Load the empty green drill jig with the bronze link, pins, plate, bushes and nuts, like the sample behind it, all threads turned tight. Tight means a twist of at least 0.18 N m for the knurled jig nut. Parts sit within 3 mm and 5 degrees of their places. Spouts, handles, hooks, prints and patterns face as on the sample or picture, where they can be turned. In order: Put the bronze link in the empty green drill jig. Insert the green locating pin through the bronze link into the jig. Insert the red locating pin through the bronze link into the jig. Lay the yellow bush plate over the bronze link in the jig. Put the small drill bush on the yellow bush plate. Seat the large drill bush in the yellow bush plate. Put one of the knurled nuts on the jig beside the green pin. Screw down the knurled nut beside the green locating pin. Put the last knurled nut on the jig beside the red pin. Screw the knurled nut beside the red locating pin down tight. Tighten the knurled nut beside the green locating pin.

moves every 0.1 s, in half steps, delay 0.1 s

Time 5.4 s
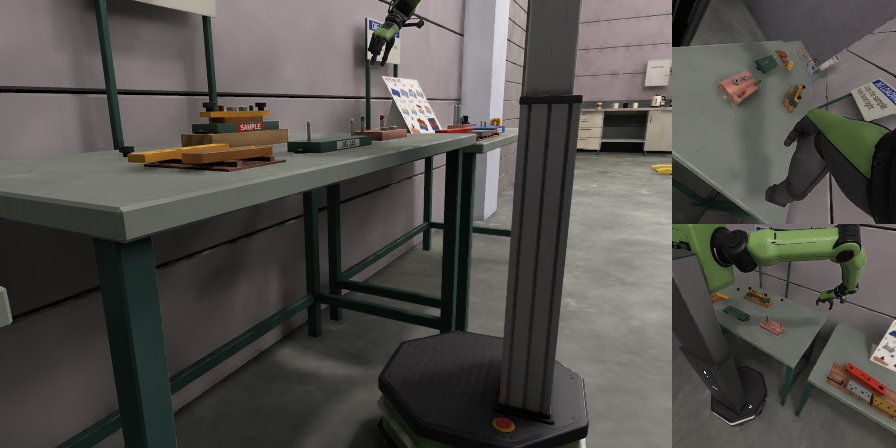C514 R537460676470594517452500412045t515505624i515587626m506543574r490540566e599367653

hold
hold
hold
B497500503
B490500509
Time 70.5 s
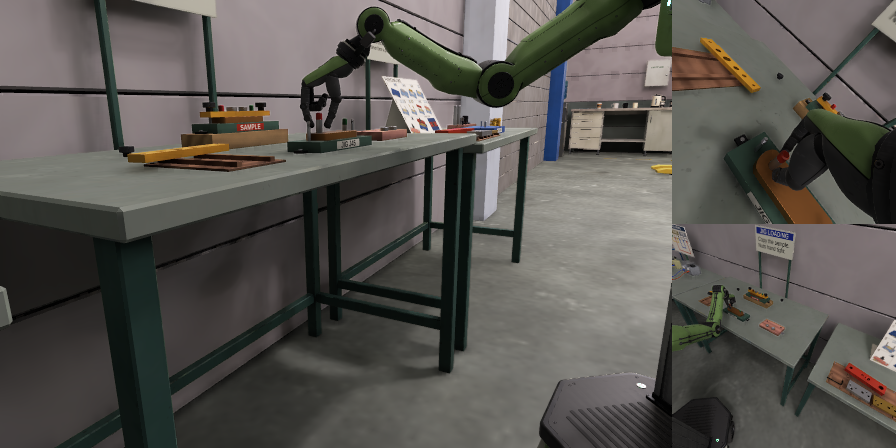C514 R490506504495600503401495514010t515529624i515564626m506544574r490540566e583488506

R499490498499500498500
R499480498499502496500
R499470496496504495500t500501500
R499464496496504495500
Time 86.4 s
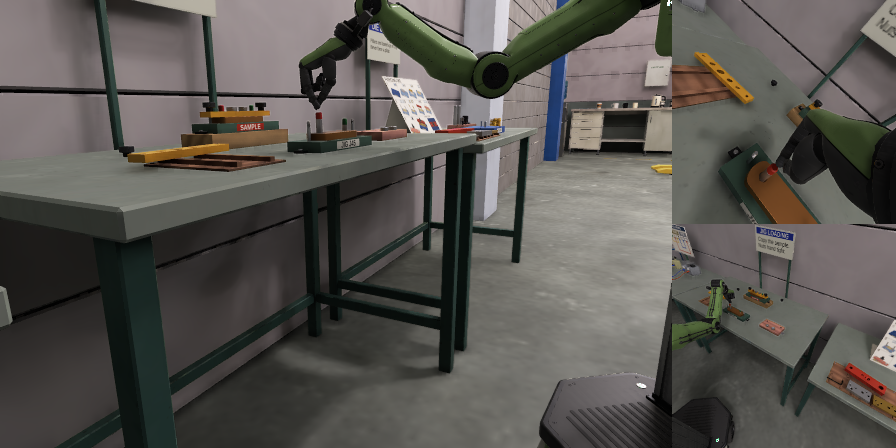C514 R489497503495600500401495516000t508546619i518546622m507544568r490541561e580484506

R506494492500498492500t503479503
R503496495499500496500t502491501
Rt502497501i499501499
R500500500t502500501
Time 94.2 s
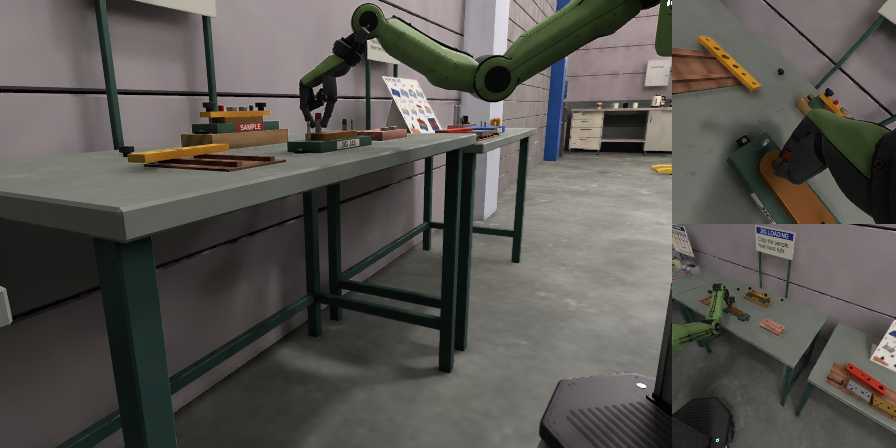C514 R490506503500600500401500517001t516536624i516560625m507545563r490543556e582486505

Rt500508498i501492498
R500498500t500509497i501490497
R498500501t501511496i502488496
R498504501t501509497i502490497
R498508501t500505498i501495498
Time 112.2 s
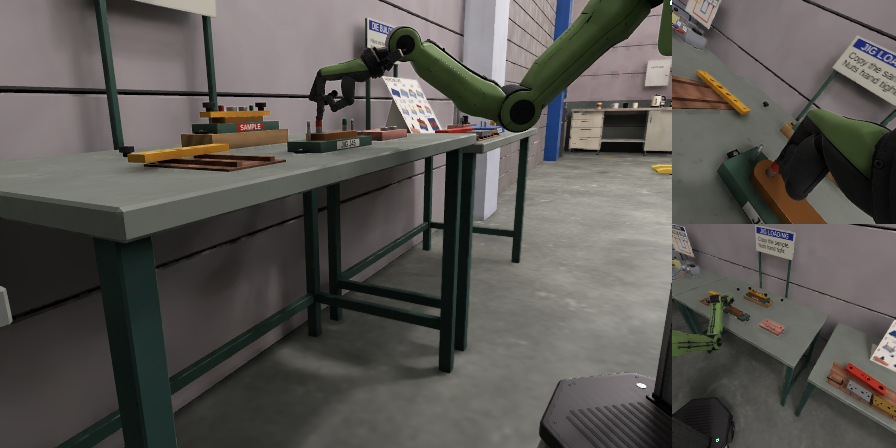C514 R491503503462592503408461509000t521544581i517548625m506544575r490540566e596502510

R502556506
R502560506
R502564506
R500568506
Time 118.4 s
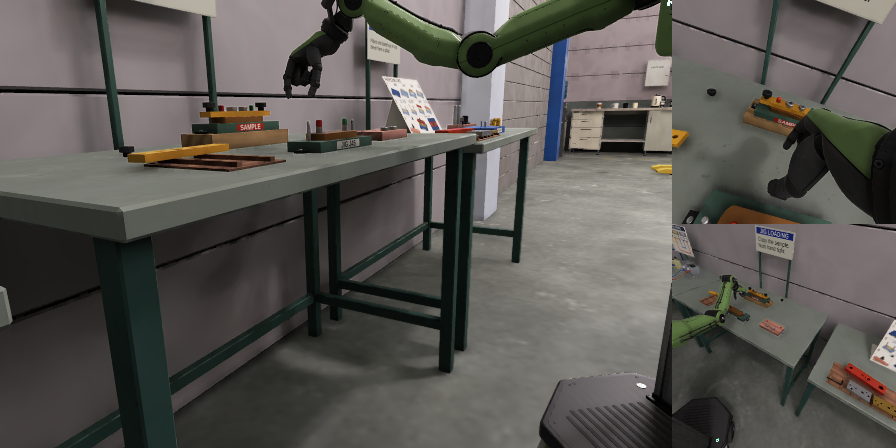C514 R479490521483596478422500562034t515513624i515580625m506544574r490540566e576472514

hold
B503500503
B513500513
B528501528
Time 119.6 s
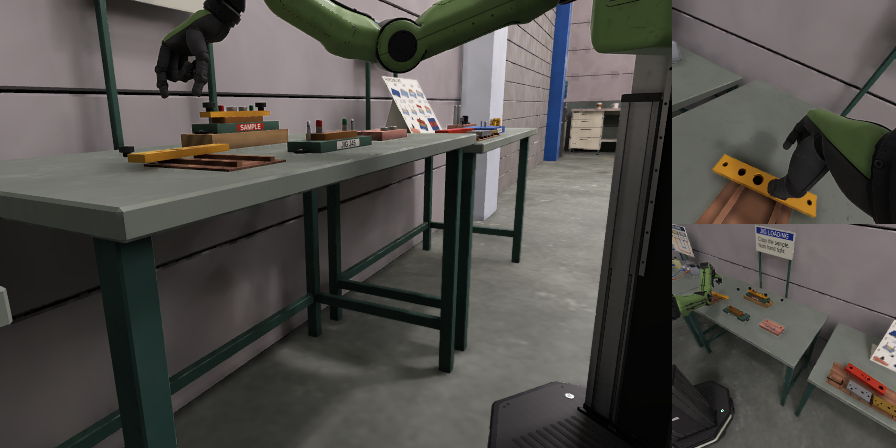C514 R431490454490596474407501538034t515513624i515580625m506544574r490540566e528472475

R506492508
R506492506
hold
hold
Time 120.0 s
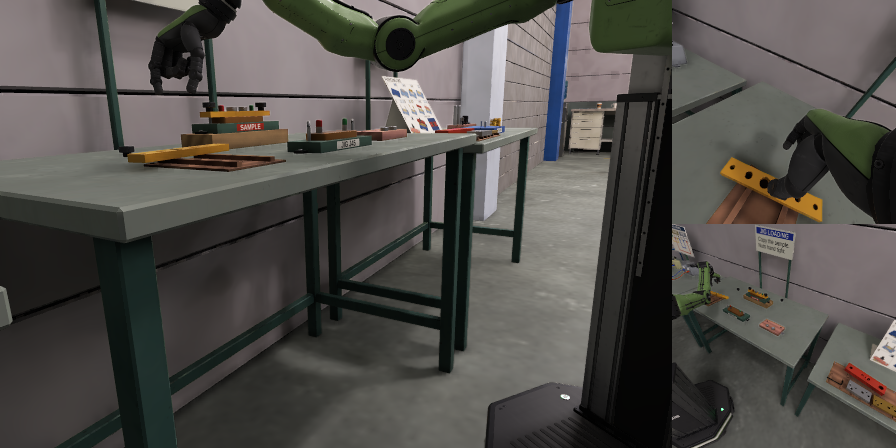C514 R432489453490596474407500537034t515513624i515580625m506544574r490540566e525472473

hold
hold
hold
hold
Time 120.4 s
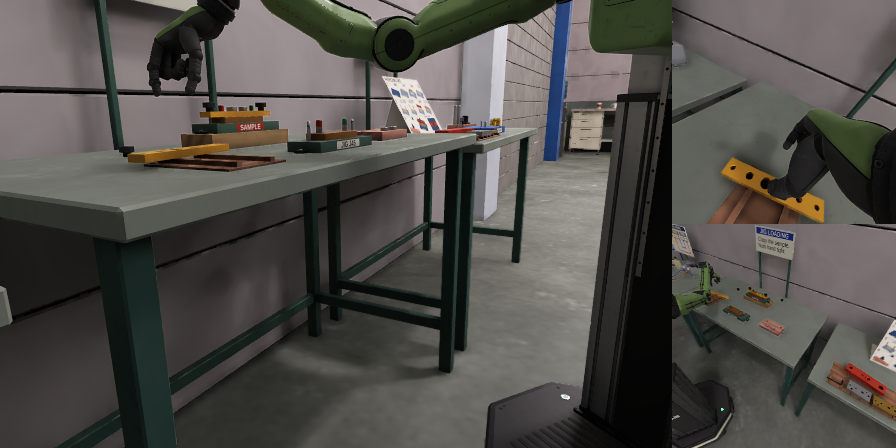C514 R431489452490596474407500537034t515513624i515580625m506544574r490540566e525472473

hold
hold
hold
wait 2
R500512502
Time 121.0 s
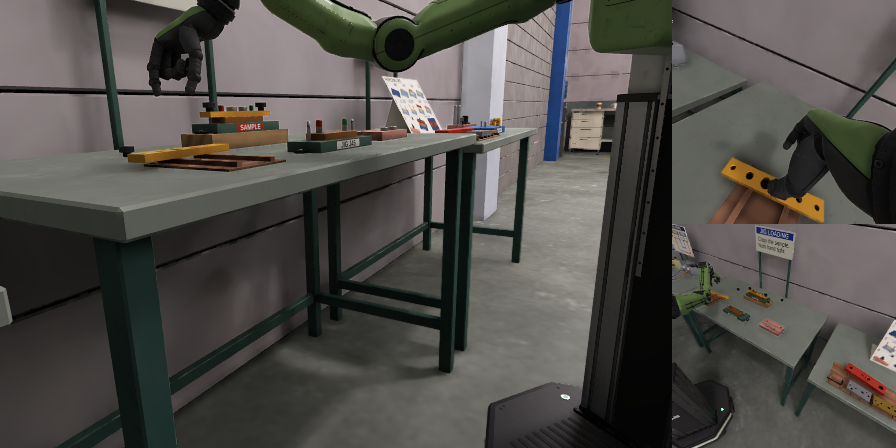C514 R431489452490596474407500537034t515513624i515580625m506544574r490540566e525472473

R502530504
R504558508502502500500
R506578510
R506586510502500498500
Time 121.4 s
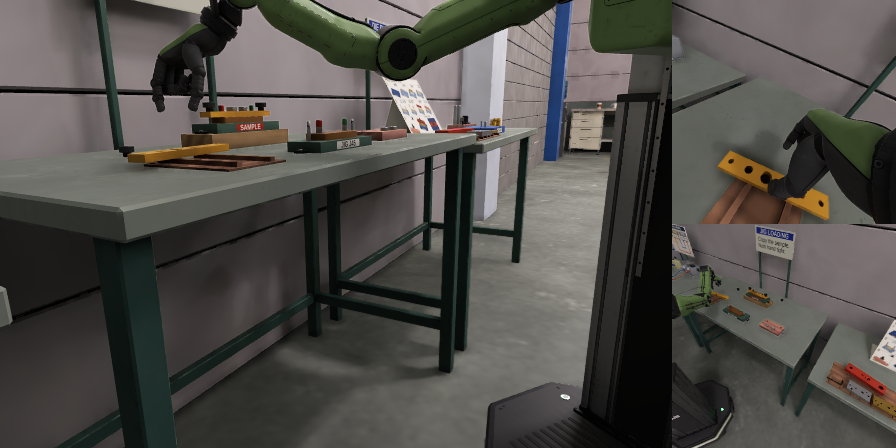C514 R432498453490596475407500538034t515513624i515580625m506544574r490540566e527475473

R504582508
R502560504500500500500
R502540500
R500518500
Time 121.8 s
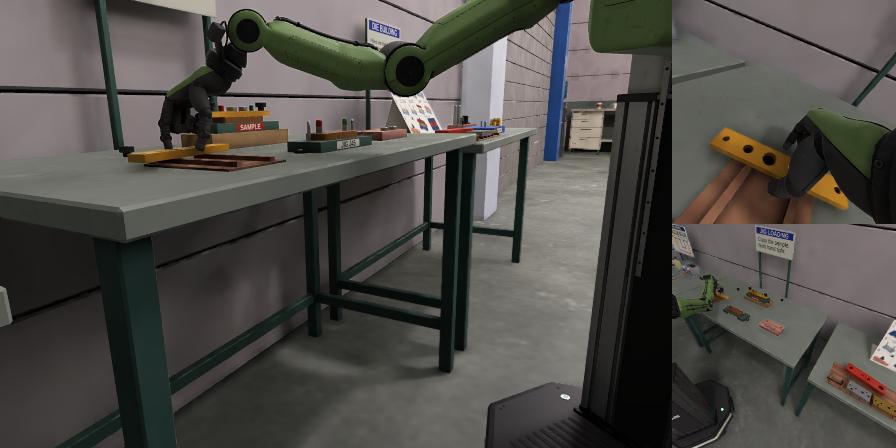C514 R432513455490597476407500538034t515513624i515580625m506544574r490540566e530482475

hold
hold
R500498500
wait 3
Rt500505500i500495500
hold
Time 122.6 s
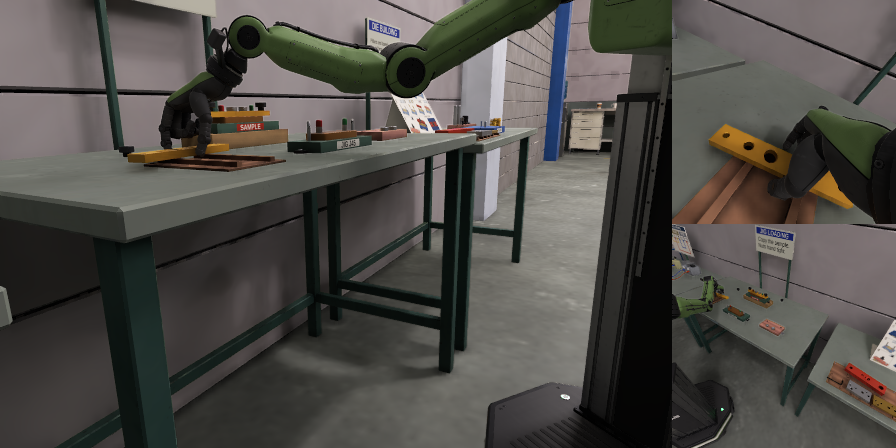C514 R432515455490597476407500538034t515513624i515580625m506544574r490540566e531483475

Rt500505500i500495500
Rt500504500i500495500
Rt500504500i500495500
Rt500504500i500495500
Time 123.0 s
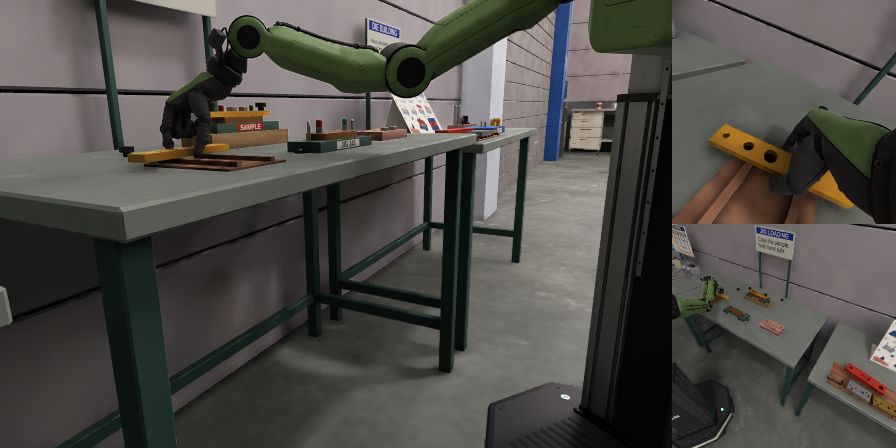C514 R432515455490597476407500538024t515519624i515574625m506544574r490540566e531483475

Rt500504500i500495500
Rt500504500i500495500
Rt500504500i499500500
Rt500508498i501491498m500500499
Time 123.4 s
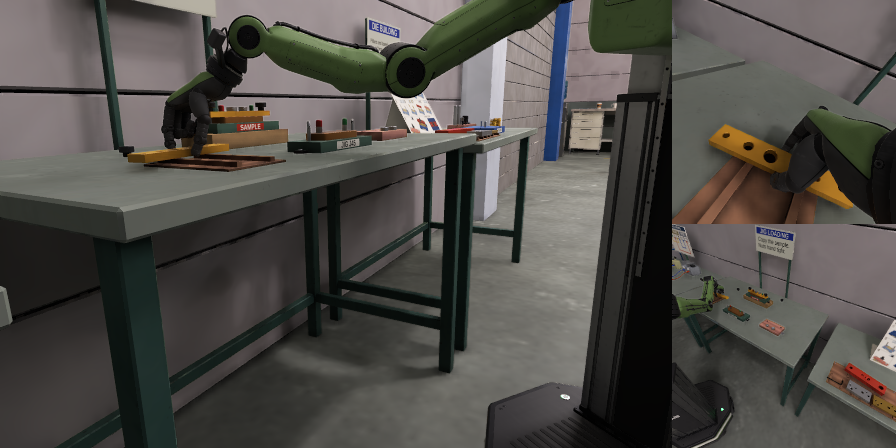C514 R432515455490597476407500538019t515523625i515571626m506544574r490540566e531483475

Rt502524493i504475492m500500497r500500497
Rt504538484i507461482
R500492500t505541481i507458479m500500497r500500497
R500480498t505542481m500500497r500500497
R500456498i508458479m500500497
R500422500m500500497r500500497
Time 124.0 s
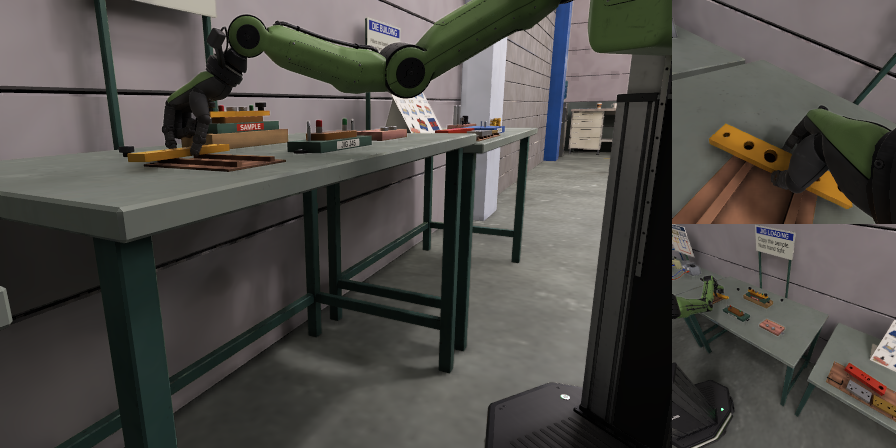C514 R432515455491597476407501538016t515526624i515569625m506544570r490540562e531483475

R504396494m500500497r500501497
R507388478500496502500
R515412448498488500500m500500497r500501497
R524448411498480500500
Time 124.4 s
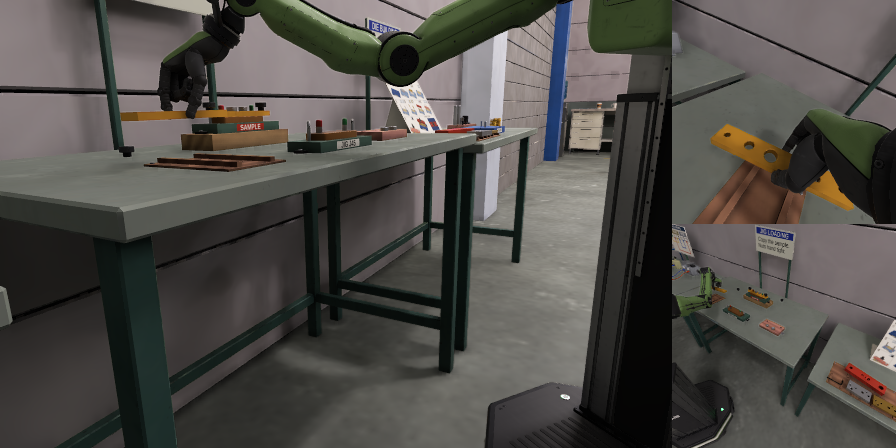C514 R433496453490596476407500537016t515526624i514569625m506544567r490541559e527477474

R531478385498474500500
R535490377498470500500t504541481m500501498r500501499
R533492385498472502500
R530492399496476502500
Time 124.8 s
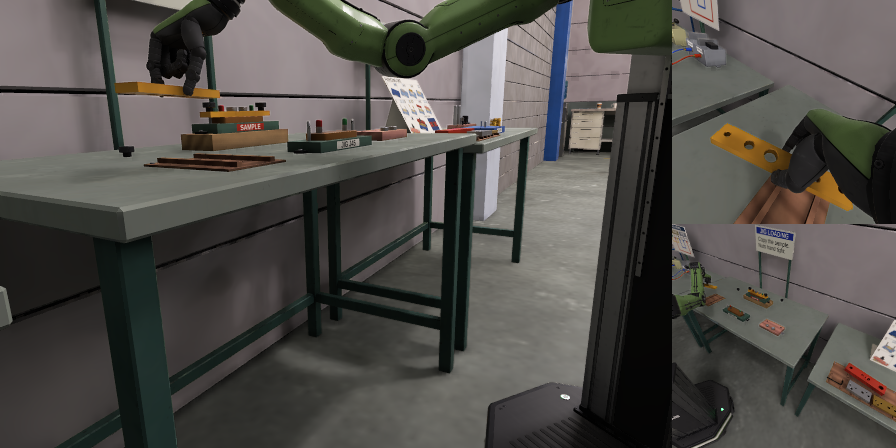C514 R439490431496596473402501519016t515526624i514569625m506544564r490542557e528475462

R524494423498482500500
R517494448498488500500
R509494472
hold
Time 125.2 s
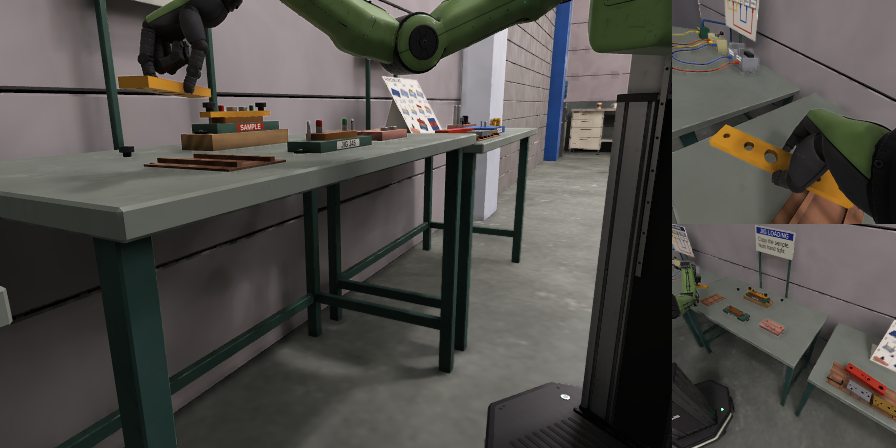C514 R444490413499596471400500505016t514526624i514569625m506545563r490543556e531474453

hold
R502494500500500500500
hold
hold
hold
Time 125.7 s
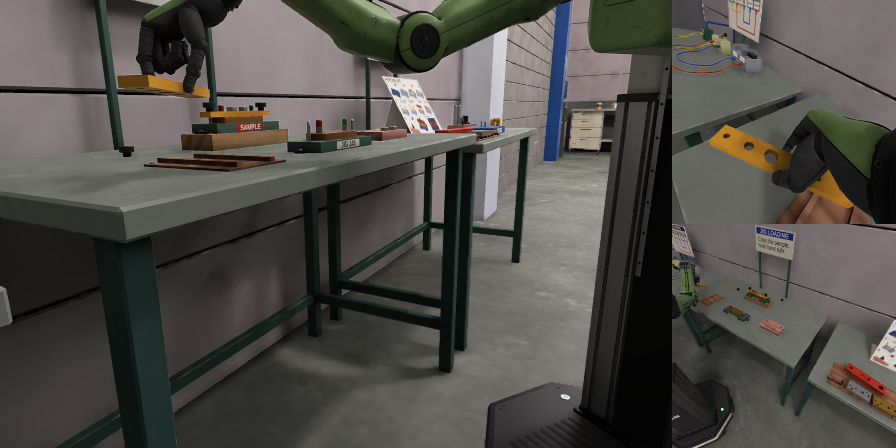C514 R444490412499596471400501505016t514526624i514569625m506545563r490543556e531474453

hold
R504490502
hold
hold
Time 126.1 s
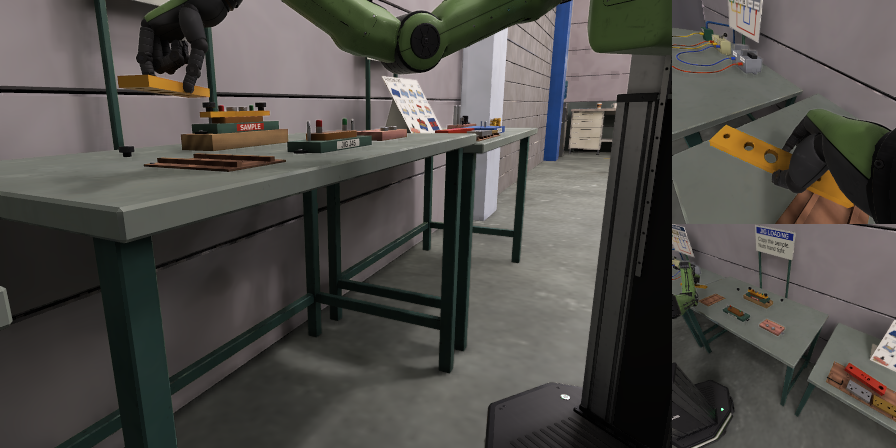C514 R444490412499596471400501505016t514526624i514569625m506545563r490543556e531474453

hold
B497500496
B490500486
B480501471
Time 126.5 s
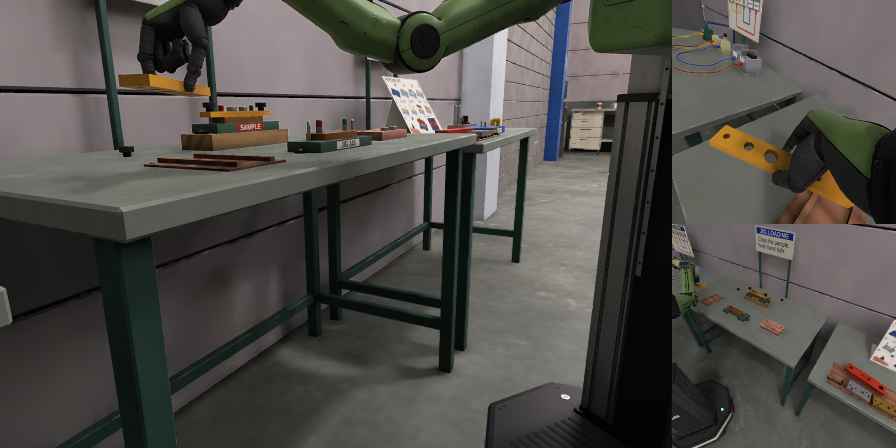C514 R444490414499596471400501505016t514526624i514569625m506545563r490543556e532474455

R506488508 B470501455
B461502444
B455503435
R506492501 B451503429
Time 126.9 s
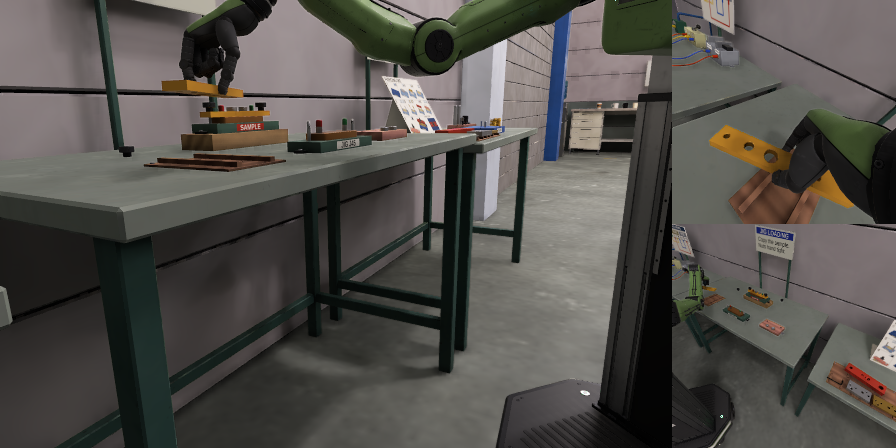C514 R452490441496596471401501517016t514526624i514569625m506545563r490543556e544474471

R504492501 B450503428
B450503429
B454503433
B459503441
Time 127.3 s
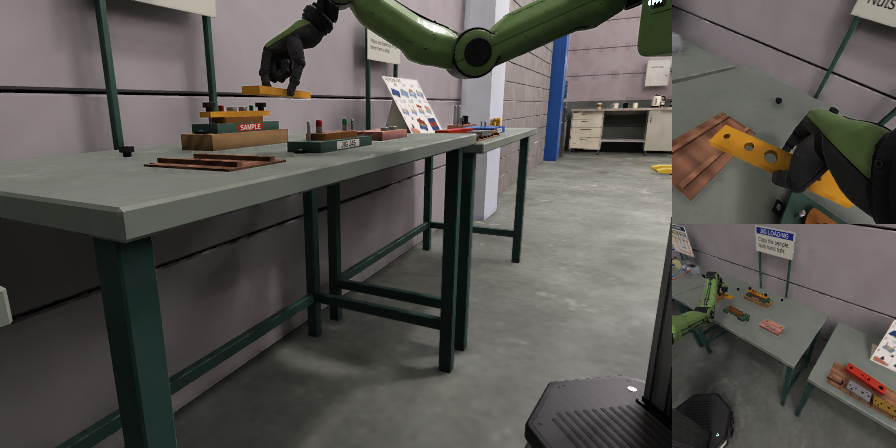C514 R476490488490596473407501538016t514526624i514569625m506545563r490543556e571474497

B467502453
R498496496 B475501467
R497498495 B485501481
hold
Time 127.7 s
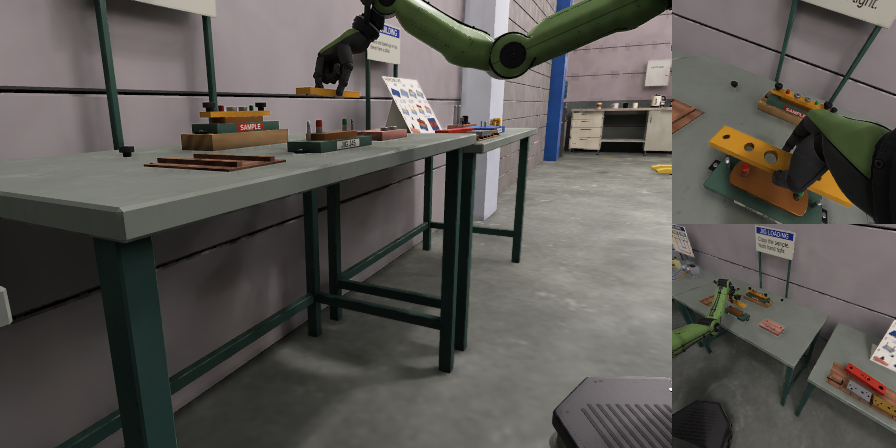C514 R498489517485596475414500551016t514526624i514569625m506545563r490543556e593474512

R496498498
hold
hold
hold
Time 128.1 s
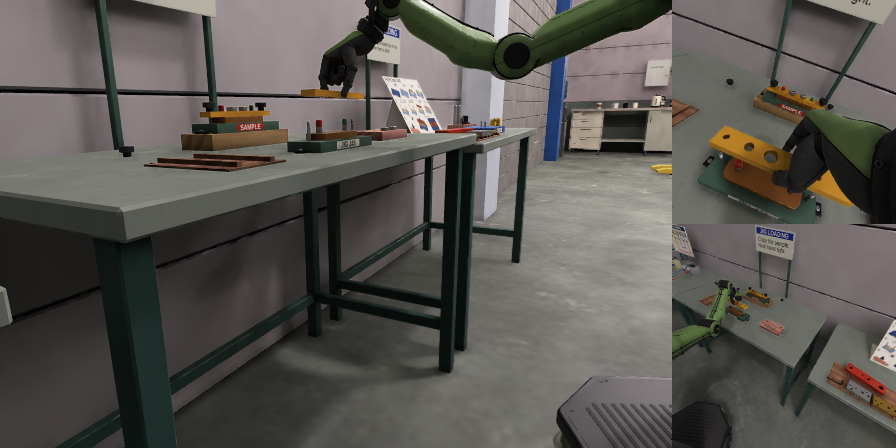C514 R499490518486596475415501552016t514526624i514569625m506545563r490543556e595474513

Rt507541481
hold
hold
hold
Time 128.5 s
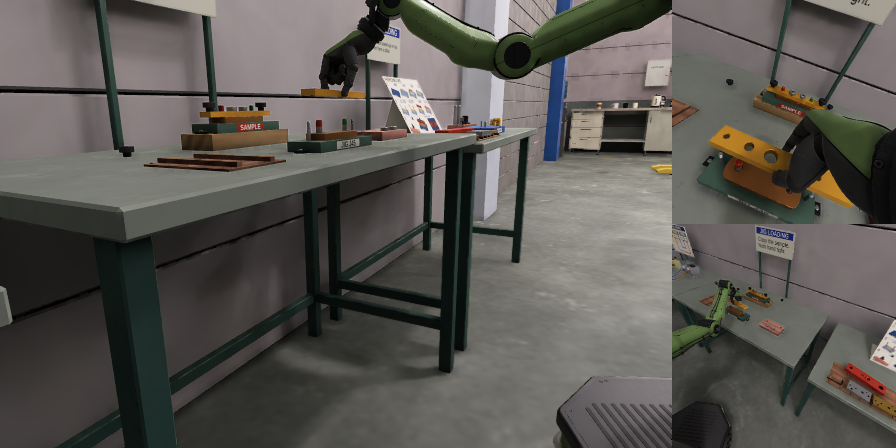C514 R499490519485596475415501552016t515526624i514569625m506545563r490543556e595474513

hold
hold
hold
hold
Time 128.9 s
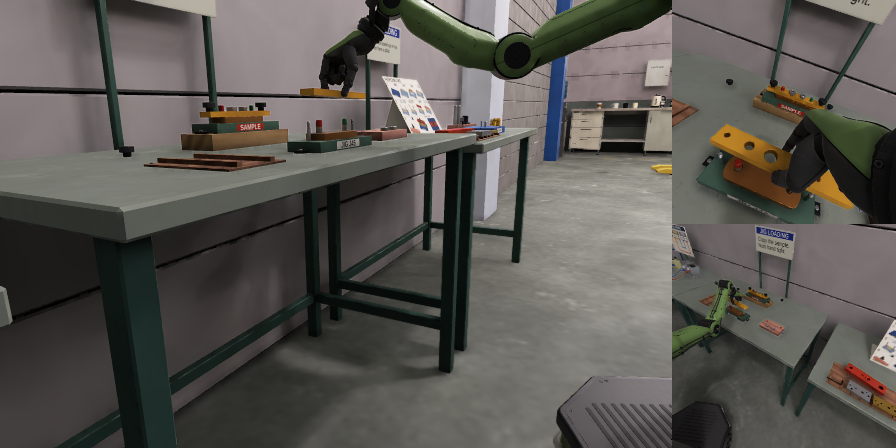C514 R499490519485596475415501552016t515526624i514569625m506545563r490543556e595474513

R501502497
R498512492500498500500
R496526486
R494534482500496500500
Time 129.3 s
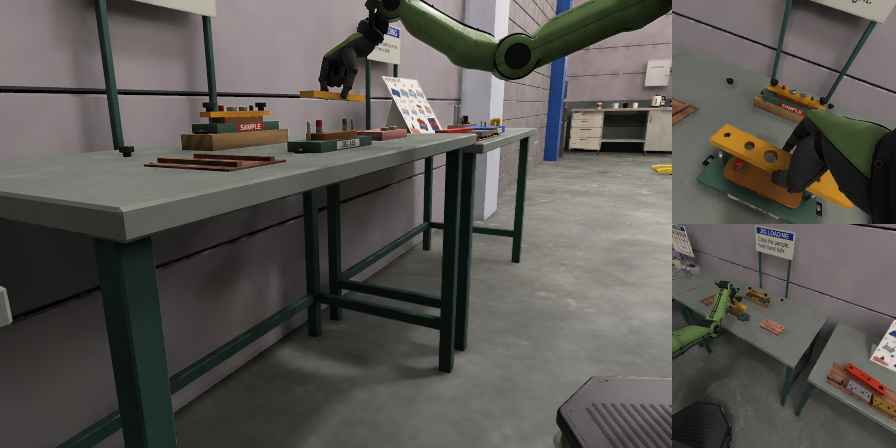C514 R499492518486596475414501552016t515526624i514569625m506545563r490543556e595475512

R495530484
R497516490500498500500
R500502496
hold
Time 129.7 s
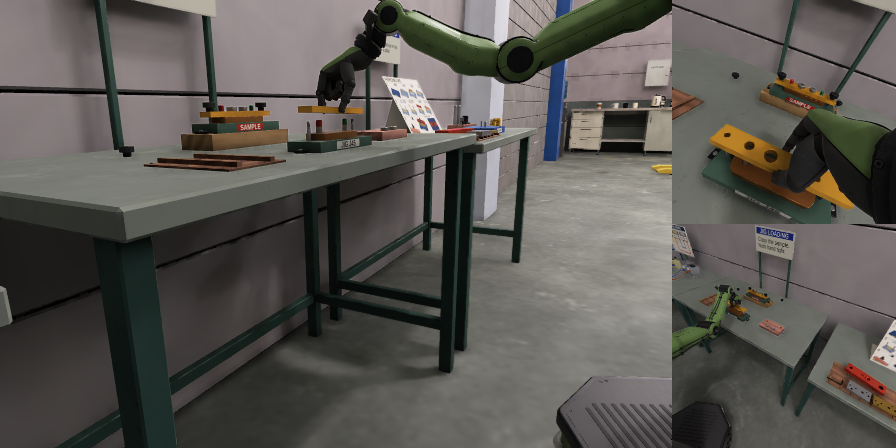C514 R498499515487596474413501550016t515526624i514569625m506545563r490543556e596477511

hold
hold
hold
R500502500
R500510500501500502500
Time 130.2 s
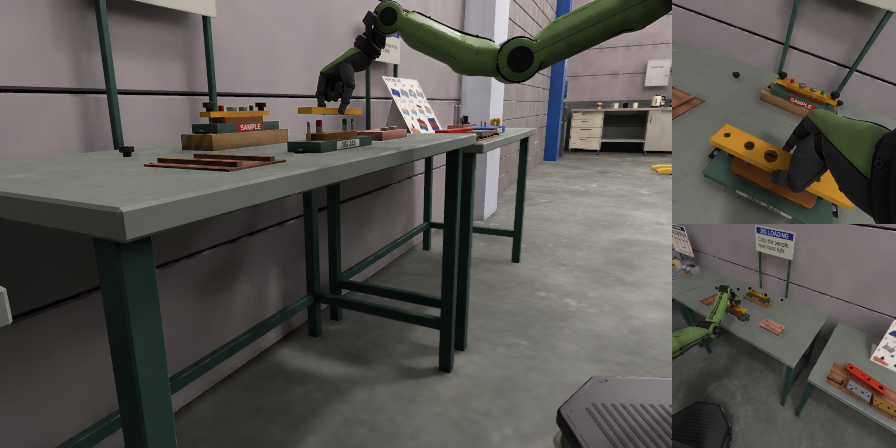C514 R498499515487596474413501550016t515526624i514569625m506545563r490543556e596477511

R500518500
R500522500
R502524499
R502532499
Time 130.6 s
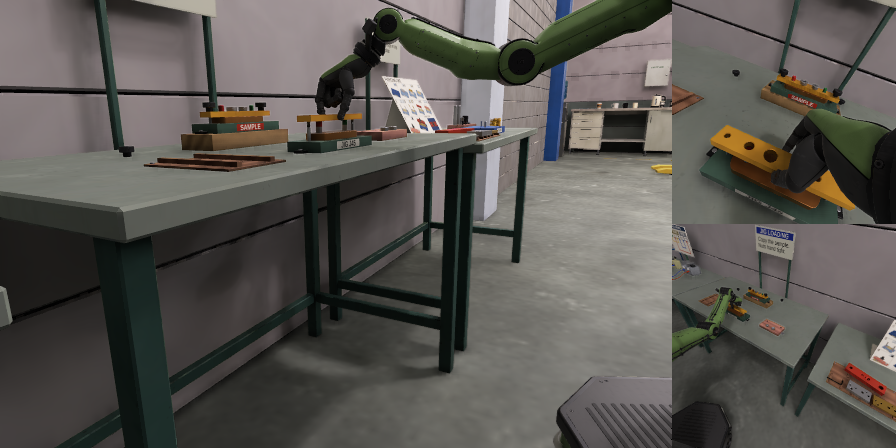C514 R497503515485596474413500550016t516525624i515568625m506545563r490543556e596478511

R500530500
R503514501
hold
hold
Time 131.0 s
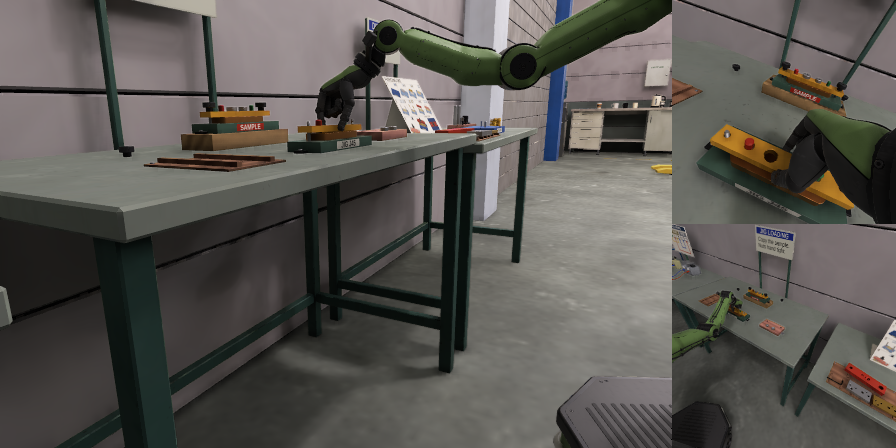C514 R497508515486596474413500549016t515526624i514569625m506545563r490543556e598480511

R500500500
hold
hold
R500496500500500500500
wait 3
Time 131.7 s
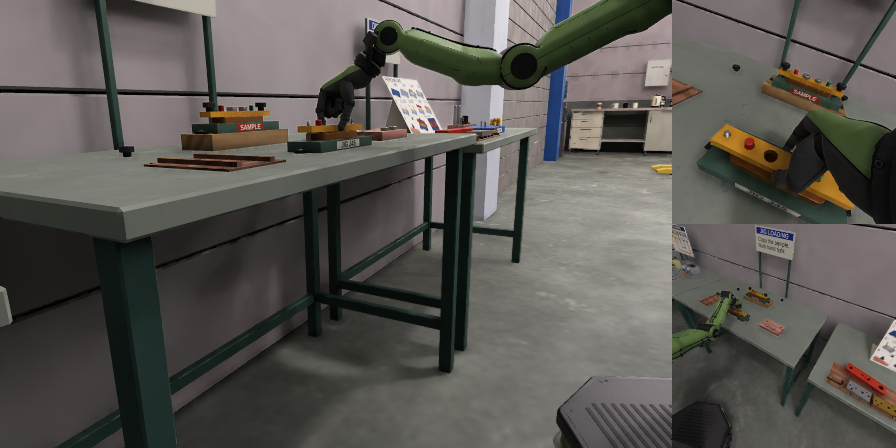C514 R497508515486596474413500549016t515526624i514569625m506545563r490543556e598480511

hold
Rt504541481r500501500
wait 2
Rt504540482i508459480
R502498499t501520494i503479494
Rt500499500i500501500
Rt500499500i500502500
Rt500498500i500503500
R500500500t500497500i500503500
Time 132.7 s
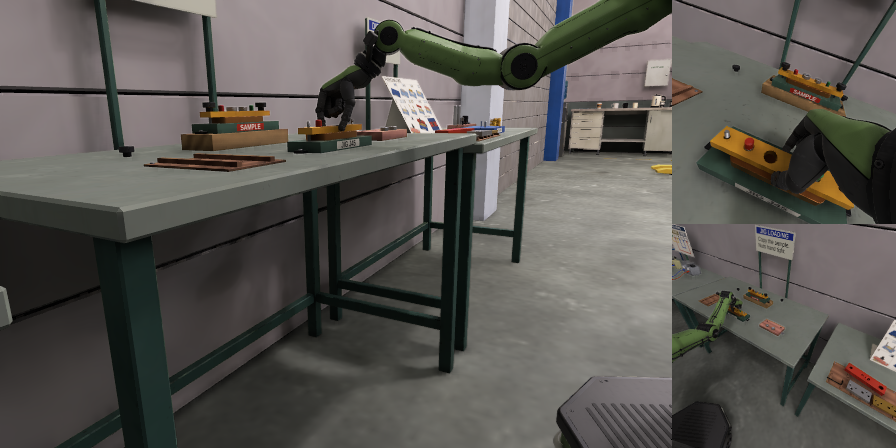C514 R497508515485596474413500549019t515524624i514571625m506545563r490543556e598480511

Rt500490500i500508500m500499503r500499503
Ri500508500m500499507r500498506
Rt500494500i501504500m500498507r500497507
Rm500500506r500498506
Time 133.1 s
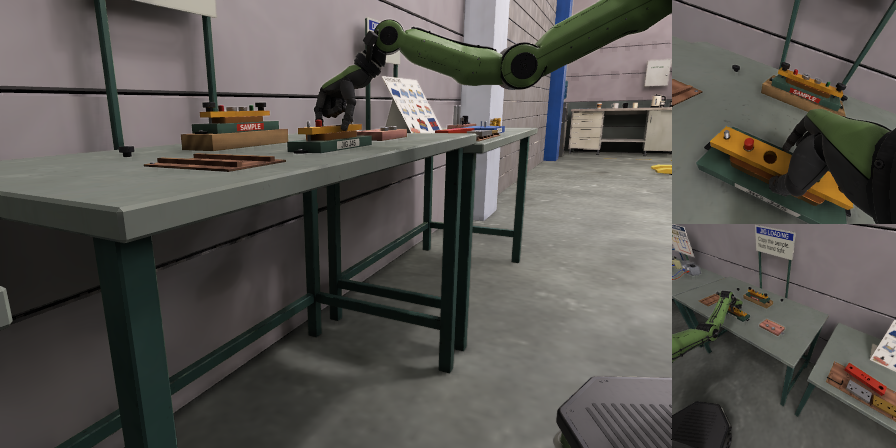C514 R497508515485596474413500549030t515516624i514578625m506544566r490542559e598480511

Rm500500505r500499504
hold
hold
Rt500501500r500500501
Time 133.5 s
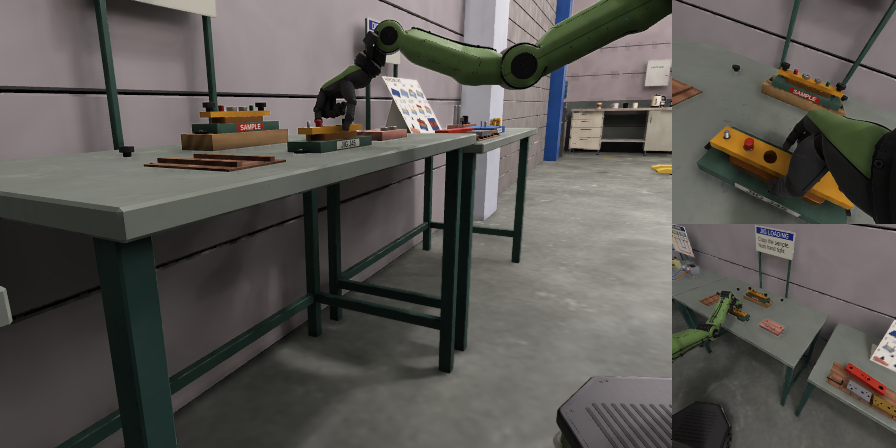C514 R497508515486596474413500549032t515514624i515579625m506543574r490540565e597480511

hold
R500502500
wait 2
R499498498t500501500i500499500
R499490498t500505500i500495500
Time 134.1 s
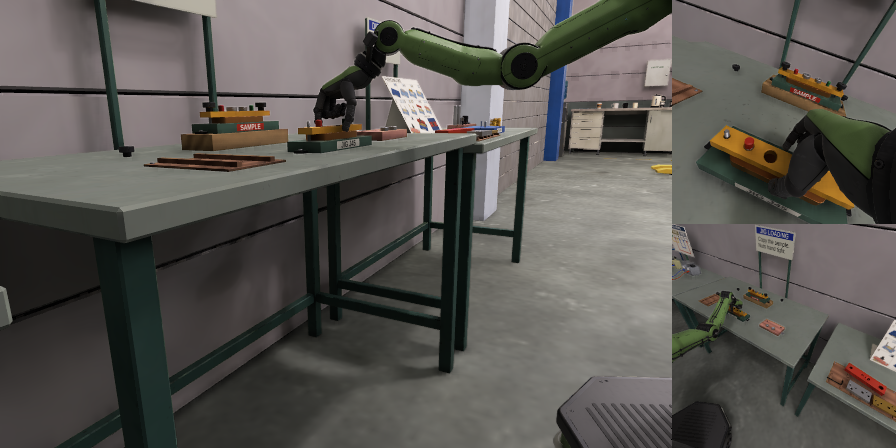C514 R497508515486596474413500549032t515515624i515579625m506543574r490540566e598480511

R500476500
R507450512504498502500t500505500i500495500
R514432529511496503500t501509499i501491499m500500499r500500499
R534444559523492508500t500501500i500499500m500500501r500500499
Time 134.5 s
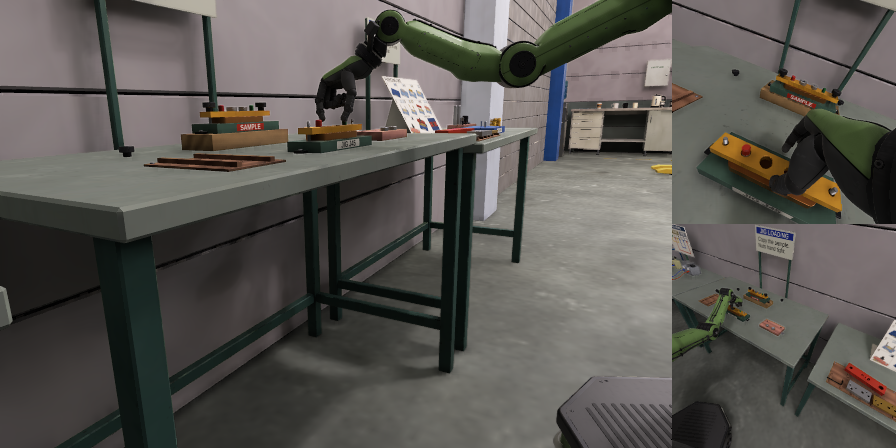C514 R498501517485596476413498549024t515520624i515573625m506543574r490540566e597479511

R550468587534490515500m500500501r500500501
R560488604537494516500r500500501
R563490609536500514500
R563492609526510506500
